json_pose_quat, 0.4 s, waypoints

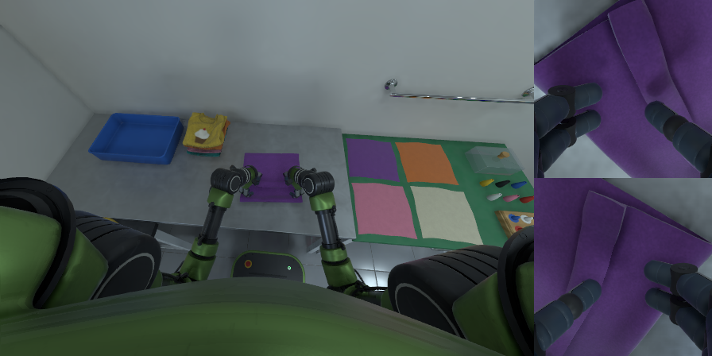R 445 -67 52, 11 10 -99, -79 -59 -15, 32, tips 0 -25 145, 12 24 147, -12 24 147. L 432 96 52, 11 -10 -99, 81 -56 15, 32, tips 0 25 145, 12 -24 146, -12 -24 147. Base. Head 5 62. Camera 96 6 784, 47 4 -88, 9 -100 0
{"right": {"position": [0.445, -0.067, 0.052], "rotation": [0.071, -0.892, 0.447, -0.024], "gripper": 0.032, "thumb": [0.000, -0.025, 0.145], "index": [0.012, 0.024, 0.147], "middle": [-0.012, 0.024, 0.147]}, "left": {"position": [0.432, 0.096, 0.052], "rotation": [0.072, 0.883, 0.463, 0.025], "gripper": 0.032, "thumb": [0.000, 0.025, 0.145], "index": [0.012, -0.024, 0.146], "middle": [-0.012, -0.024, 0.147]}, "base": [0.000, 0.000, 0.000], "head": [0.089, 1.083]}

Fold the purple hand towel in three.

{"right": {"position": [0.457, -0.058, 0.038], "rotation": [0.134, -0.881, 0.449, -0.068]}, "left": {"position": [0.445, 0.088, 0.038], "rotation": [0.133, 0.872, 0.465, 0.074], "middle": [-0.012, -0.024, 0.146]}}
